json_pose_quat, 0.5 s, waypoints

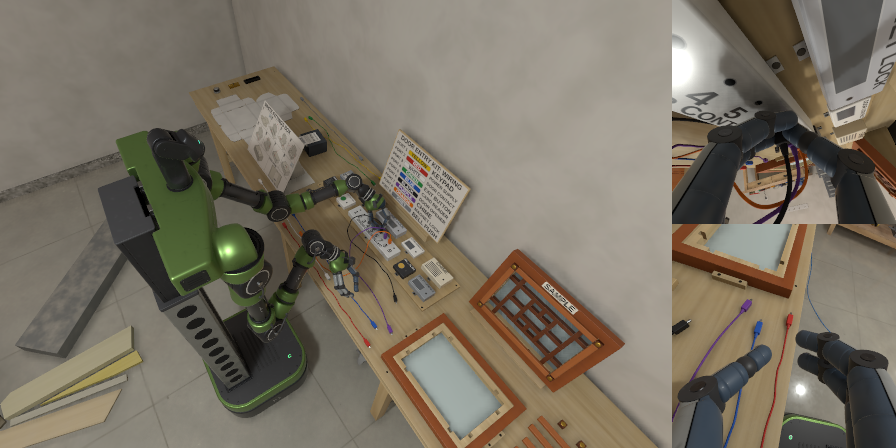R 402 -298 162, 0 -77 -64, -92 -25 30, 22, tips 0 -20 146, 12 19 147, -12 19 147. L 716 -65 67, -8 -64 -76, 84 -45 29, 0, tips 0 7 144, 12 3 143, -12 -13 145. Base. Camera 16 -801 1360, 33 52 -79, 85 -53 0
{"right": {"position": [0.402, -0.298, 0.162], "rotation": [0.354, 0.756, -0.499, 0.231], "gripper": 0.022, "thumb": [0.000, -0.020, 0.146], "index": [0.012, 0.019, 0.147], "middle": [-0.012, 0.019, 0.147]}, "left": {"position": [0.716, -0.065, 0.067], "rotation": [0.281, 0.829, 0.441, -0.200], "gripper": 0.000, "thumb": [0.000, 0.007, 0.144], "index": [0.012, 0.003, 0.143], "middle": [-0.012, -0.013, 0.145]}, "base": [0.000, 0.000, 0.000]}

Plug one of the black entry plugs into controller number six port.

{"right": {"position": [0.403, -0.298, 0.162], "middle": [-0.012, 0.020, 0.147]}, "left": {"position": [0.714, -0.068, 0.057], "rotation": [0.276, 0.830, 0.442, -0.200], "thumb": [0.000, -0.013, 0.133], "index": [0.012, 0.013, 0.137], "middle": [-0.012, 0.011, 0.134]}}
